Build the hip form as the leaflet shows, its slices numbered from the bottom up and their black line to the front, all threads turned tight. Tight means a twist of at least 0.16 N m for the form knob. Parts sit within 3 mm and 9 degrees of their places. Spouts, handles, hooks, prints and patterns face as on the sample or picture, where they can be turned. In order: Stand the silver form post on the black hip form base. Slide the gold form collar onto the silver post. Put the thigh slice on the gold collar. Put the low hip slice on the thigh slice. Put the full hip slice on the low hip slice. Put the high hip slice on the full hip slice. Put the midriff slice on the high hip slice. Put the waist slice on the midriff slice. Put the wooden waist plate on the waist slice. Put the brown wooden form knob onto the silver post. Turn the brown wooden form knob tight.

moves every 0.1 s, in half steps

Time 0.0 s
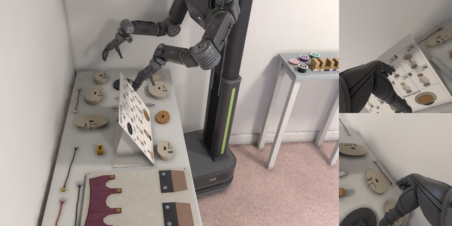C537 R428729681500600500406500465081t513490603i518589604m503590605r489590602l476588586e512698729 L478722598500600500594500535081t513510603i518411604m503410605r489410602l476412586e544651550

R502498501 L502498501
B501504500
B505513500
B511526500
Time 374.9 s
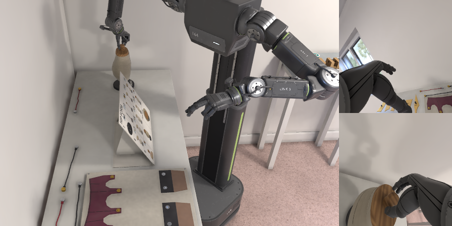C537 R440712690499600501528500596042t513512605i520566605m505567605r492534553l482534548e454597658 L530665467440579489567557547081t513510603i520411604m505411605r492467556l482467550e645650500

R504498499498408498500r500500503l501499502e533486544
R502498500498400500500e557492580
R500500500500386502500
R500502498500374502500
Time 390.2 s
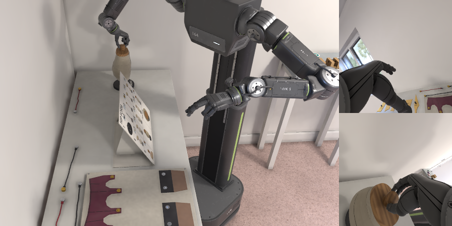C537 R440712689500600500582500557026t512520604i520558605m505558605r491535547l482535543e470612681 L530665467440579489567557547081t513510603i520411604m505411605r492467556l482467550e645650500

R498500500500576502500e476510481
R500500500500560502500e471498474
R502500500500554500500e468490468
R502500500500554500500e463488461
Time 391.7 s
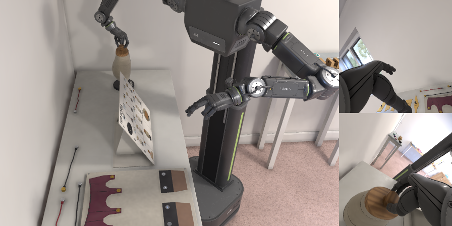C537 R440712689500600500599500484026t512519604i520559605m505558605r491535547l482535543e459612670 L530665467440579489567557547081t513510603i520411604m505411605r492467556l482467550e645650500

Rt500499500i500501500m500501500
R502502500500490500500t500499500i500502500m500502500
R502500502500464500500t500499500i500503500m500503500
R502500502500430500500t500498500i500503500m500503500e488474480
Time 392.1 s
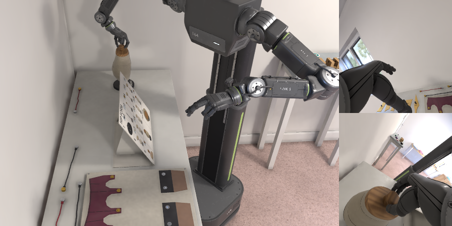C537 R440712689500600500600500491031t512517605i520561605m505561605r491535547l482535543e459612670 L530665467440579489567557547081t513510603i520411604m505411605r492467556l482467550e645650500

R502498500500400500500t500494500i500506500m500507500r500499503l500499503
R504498499500380500500t500495500i500504500m500505500
R502498498500372500500t500497500r500498504l500498505
R502498498500368500500r500500505l500500503
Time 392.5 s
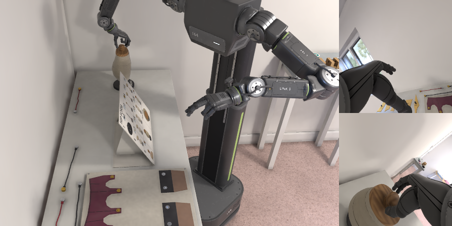C537 R440713689500600500586500551041t512512605i520566605m505566605r491534550l481534546e456605665 L530665467440579489567557547081t513510603i520411604m505411605r492467556l482467550e645650500

R502498500500368500500r500500504
R502498500500370500500l501500501
R502498498498382498500r500500502l500500501
R504498497498396498500l500500501e506480499
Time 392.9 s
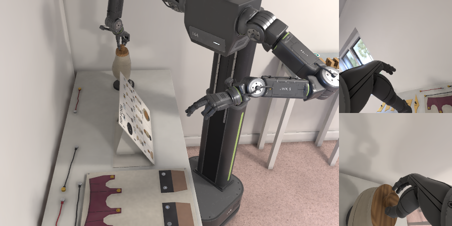C537 R440712690499600501529500596042t512512605i520566605m505566605r491534554l482534548e453598657 L530665467440579489567557547081t513510603i520411604m505411605r492467556l482467550e645650500

R504498497498404498500l500500501e538484551
R502500498498396500500e562490586
R500502500498382502500e567496589
R500502498500372502500
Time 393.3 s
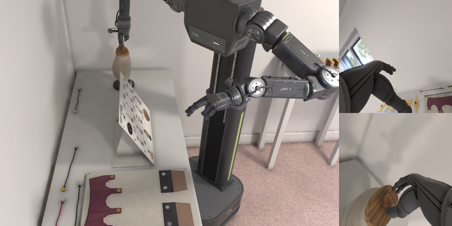C537 R440712690501600500470501595042t512512605i520566605m505566605r491534555l482534549e461595667 L530665467440579489567557547081t513510603i520411604m505411605r492467556l482467550e645650500

R500502496500368502500
R500500496500368502500
R500500496500370502500
R504500500500384502500
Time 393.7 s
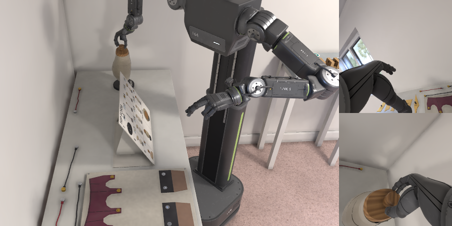C537 R439712689501600500413501549042t512512605i520566605m505566605r491534555l482534549e471595678 L530665467440579489567557547081t513510603i520411604m505411605r492467556l482467550e645650500

R506500503500402502500
R503498504500414500500
R504498502500428500500
R501498504502444500500e662574575
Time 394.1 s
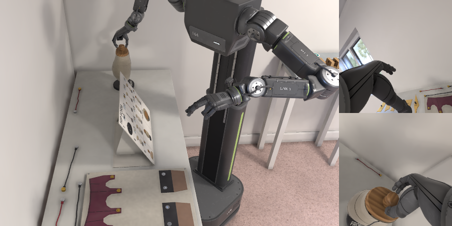C537 R439712689500600499400500498042t512512605i520566605m505566605r491534555l482534549e489599690 L530665467440579489567557547081t513510603i520411604m505411605r492467556l482467550e645650500

R503498504502458500500e691620564
R504502502502466500500e674644542 Le498502500
R506506499500468500500
R505504495498468500500
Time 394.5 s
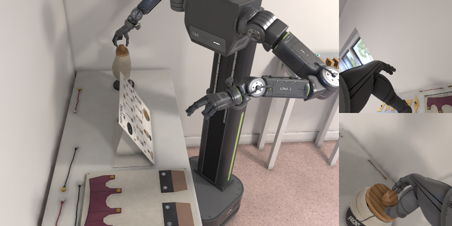C537 R440712690500600501403501476042t512512605i520566605m505566605r491534555l482534549e517619698 L531664467440579489567557547081t513510603i520411604m505411605r492467556l482467550e645650500

R501502494498468500500
R497500496498468500500
R498500498500456500500e503544494
R500500500500426500500e472534497
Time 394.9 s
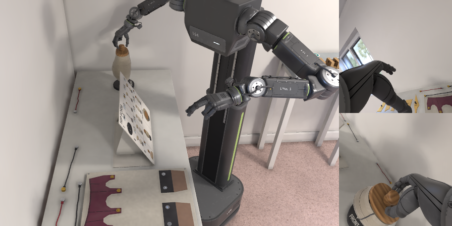C537 R440713689501600500410501457042t512512605i520566605m505566605r491534555l482534549e523630697 L530665467440579489567557547081t513510603i520411604m505411605r492467556l482467550e645650500

R500498500500398500500
R498496498498386502500
R496496498498400502500
R496496498498436502500
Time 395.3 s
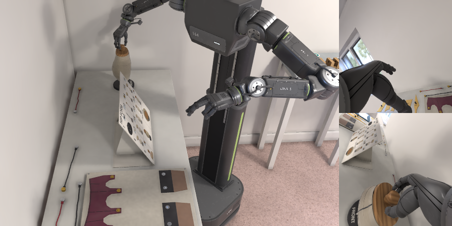C537 R440713689500600500448500415042t512512605i520566605m505566605r491534555l482534549e514636696 L530664467440579489567557547081t513510603i520411604m505411605r492467556l482467550e645650500

R498498498500468500500
hold
R504498500
hold
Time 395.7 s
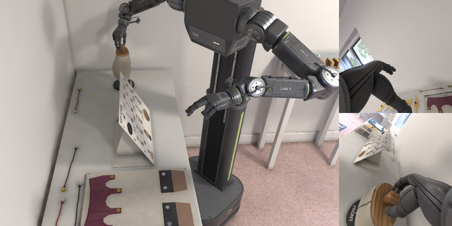C537 R440712689500600500460500408042t512512605i520566605m505566605r491534555l482534549e511636696 L530665467440579489567557547081t513510603i520411604m505411605r492467556l482467550e645650500

hold
Rt501504500i500497500m500497500l501499501
Rt501505500i500495500m500496500
Rt500505500m500496500
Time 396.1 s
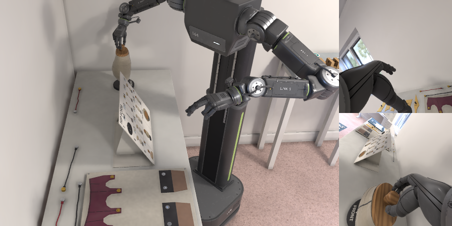C537 R440712689500600500460500408035t513515605i520562605m505563605r491534556l482533550e511636696 L530665467440579489567557547081t513510603i520411604m505411605r492467556l482467550e645650500

Rt500505500i500495500m500496500
Rt500505500i500495500m500496500
Rt500505500m500496500
Rt500501500i499499500m501500500
Rt501514496i499494498m500495498r500500499l500500499
Rt502526491i498488497m500489496r500500497l500500498
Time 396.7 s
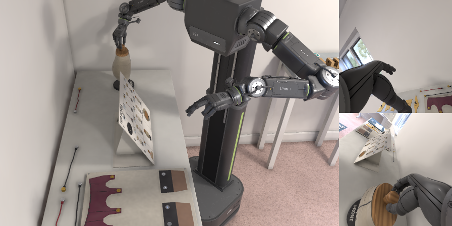C537 R440712689500600500460500408028t513520605i520559605m505560605r492534555l482533549e511636696 L530665467440579489567557547081t513510603i520411604m505411605r492467556l482467550e645650500

Rt503532487i498484495m499485494
R500500500500508500500i498484495l501500498
R500500498500538500500i498482495m499484494r500500498l501501498
R500500498500574500500r500500498
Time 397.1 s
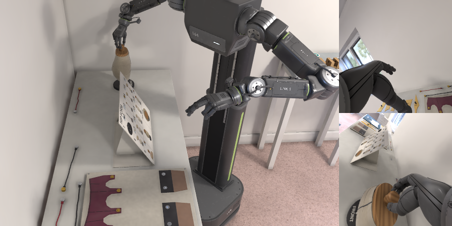C537 R440712689501600500450501413025t512521604i521558605m505560605r492534552l483533547e512636696 L530665467440579489567557547081t513510603i520411604m505411605r492467556l482467550e645650500

R502500500502606500500t504530488r500500498l500500498e551438512
R502500500502624500500
R500498500500630502500i497484495r500500498l500500498
R496498498498630504500e385332484
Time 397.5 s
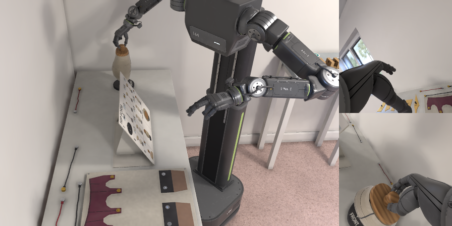C537 R440712689501600501407501464025t511521604i521558605m505560605r492533550l482533545e516622698 L531665467440579489567557547081t513510603i520411604m505411605r492467556l482467550e645650500

R496498498498632504500
R502504500500636500500t506531487r500501498l500501499
R508508503502638498500
R512508503502640498500
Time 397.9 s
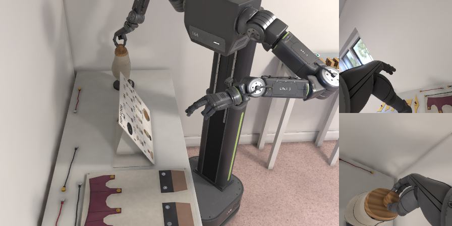C537 R438712689499600498408500539025t511521604i520558605m504560605r492534548l482534544e490600690 L530665467440579489567557547081t513510603i520411604m505411605r492467556l482467550e645650500

R512506503502638498500
R512504503502638496500
R508502501500638496500
R506502499500638498500
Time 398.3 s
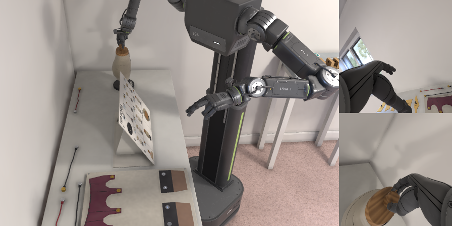C537 R440712690499600500463500593025t512521604i520558605m504559605r492534548l482534544e479601685 L530665467440579489567557547081t513510603i520411604m505411605r492467556l482467550e645650500

R502500496500636498500
R503502494500634498500
R503502494498628500500
R500500496498616500500
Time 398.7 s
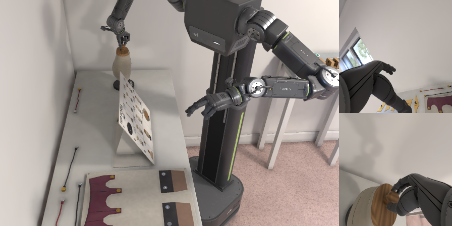C537 R440712689500600500537500593025t512521604i520558605m504559605r492534548l482534544e473607683 L530665467440579489567557547081t513510603i520411604m505411605r492467556l482467550e645650500

R499500496498594500500
R498500498498572500500
R500500498500558500500
R500500498500552500500
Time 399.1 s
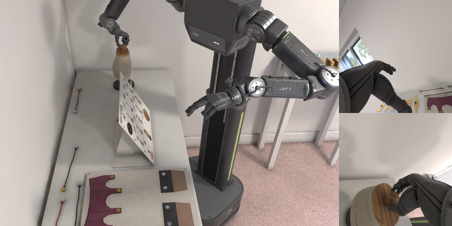C537 R440712689500600500573500569025t510521604i521558605m505560605r492534548l482534544e470611681 L530665467440579489567557547081t513510603i520411604m505411605r492467556l482467550e645650500

R500500498500548500500
R500500500500548502500e489506491
R502500500500548502500t510531487r500501499l500501499
R502500500500548502500e485504488
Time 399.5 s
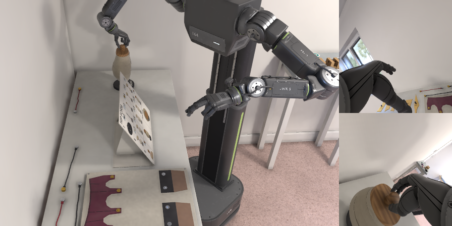C537 R440712689500600500589500547024t508521604i521557605m505560605r492535547l482535543e469613680 L530665467440579489567557547081t513510603i520411604m505411605r492467556l482467550e645650500

R502500500500538500500e484502486
R502500500500528500500
R502500500500522500500t513531487i497485495r499501500e486496486
R502500500500518502500
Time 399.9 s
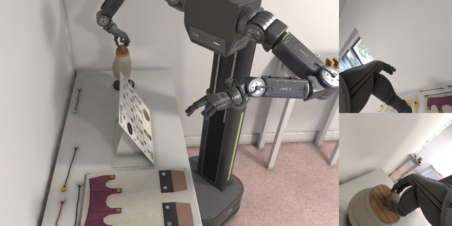C537 R440712689500600500595500531024t507521604i521556605m505560605r491536547l482535543e466613678 L530665467440579489567557547081t513510603i520411604m505411605r492467556l482467550e645650500

R502500500500518502500e484490484
R502500500500516500500t515531487m499484494
R504500500500512500500
hold
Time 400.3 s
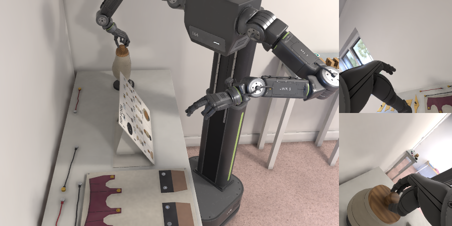C537 R440712689500600500597500524024t509521604i521556605m504560605r491536547l482535543e464612676 L530665467440579489567557547081t513510603i520411604m505411605r492467556l482467550e645650500

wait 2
R502502500t513530488
Rt507515496i498493498m500493498
Rt499500500i500501500m500500501
Rt500499500m500501500
Rt500499500i500502500m500502500
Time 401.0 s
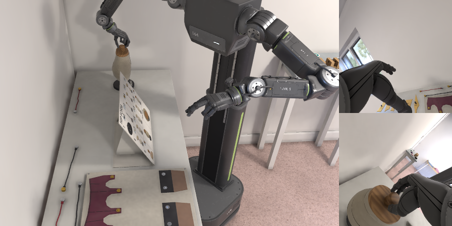C537 R440712689500600500597500523028t508519604i521557605m504561605r491536547l482535543e464612676 L530665467440579489567557547081t513510603i520411604m505411605r492467556l482467550e645650500

Rt501499500i500502500m500502500
Rt501498500i500503500m500503500
Rt502490500i499509500m500509500r500499503l500499501
Rt503490500i499511500m501508500l501498504
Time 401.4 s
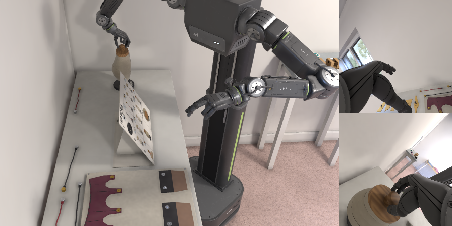C537 R440713689500600500597500523035t509516604i521562605m504565605r491536548l481535543e464612676 L530665467440579489567557547081t513510603i520411604m505411605r492467556l482467550e645650500

Rt503494500i499507500m501505500r501498504l500499503
Rm501499500r500499504l501499505
Rt501501500r500499504
R502498500i500499500r500500504
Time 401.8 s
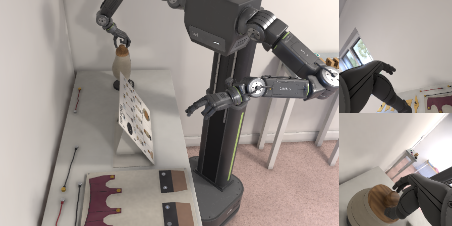C537 R440713689500600500597500523047t512510604i520569605m505569605r491534553l482533548e464612676 L530665467440579489567557547081t513510603i520411604m505411605r492467556l482467550e645650500

Rr500500502
Rr500500501l500500501
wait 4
R504498500
hold
hold
hold
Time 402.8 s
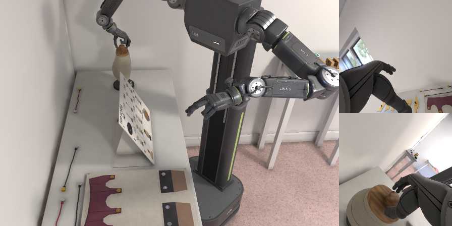C537 R440712689500600500597500523046t512510604i520568605m505568605r492534555l482533550e464612676 L530665467440579489567557547081t513510603i520411604m505411605r492467556l482467550e645650500

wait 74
R502474500t500496500i500504500m500504500
R506448499t500491500i500509500m500510500e505450495
R520422486t500488500i500512500m500512500e504414482
R538408470e504386466
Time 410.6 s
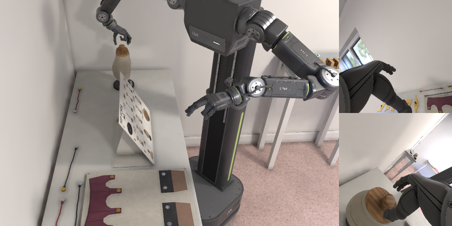C537 R441706689499600500597501523061t512503604i520576605m505577605r491534555l482533550e465605675 L530665467440579489567557547081t513510603i520411604m505411605r492467556l482467550e645650500

R554406452e504374450
R564410443e505378440
R561426447e507400442
R550444458498502498500e508426453
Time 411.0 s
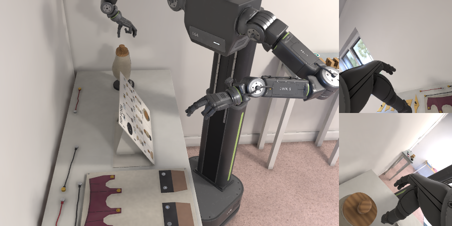C537 R450691681499600501597501523070t512498604i520581605m505580605r491534555l482533550e466585667 L530665467440579489567557547081t513510603i520411604m505411605r492467556l482467550e645650500

R531468476e504456468
hold
hold
hold
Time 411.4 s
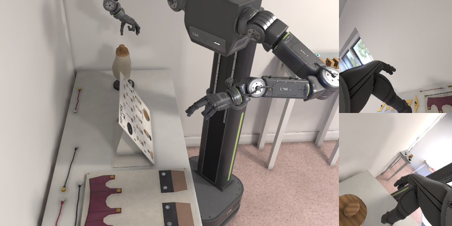C537 R453687677499600500597500523070t512498604i520581605m505580605r491534555l482533550e466580663 L530665467440579489567557547081t513510603i520411604m505411605r492467556l482467550e645650500

hold
R504498500
hold
hold
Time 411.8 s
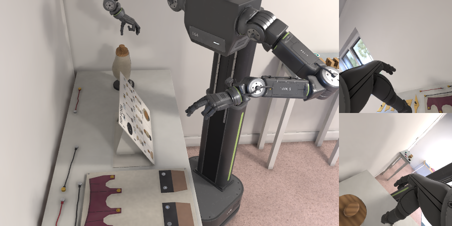C537 R453687678500600500597500523070t512498604i520581605m505580605r491534555l482533550e467580663 L530665467440579489567557547081t513510603i520411604m505411605r492467556l482467550e645650500

hold
hold
hold
hold
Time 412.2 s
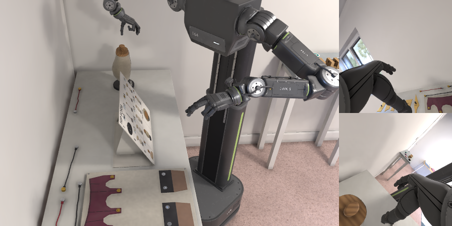C537 R453687678500600500597500522070t512498604i520581605m505580605r492534555l482533550e467580663 L530665467440579489567557547081t513510603i520411604m505411605r492467556l482467550e645650500

hold
hold
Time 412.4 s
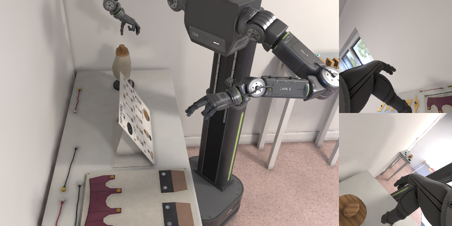C537 R453687678500600500597500522070t512498604i520581605m505580605r491534555l482533550e467580663 L530665467440579489567557547081t513510603i520411604m505411605r492467556l482467550e645650500

hold
hold
hold
hold
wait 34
done
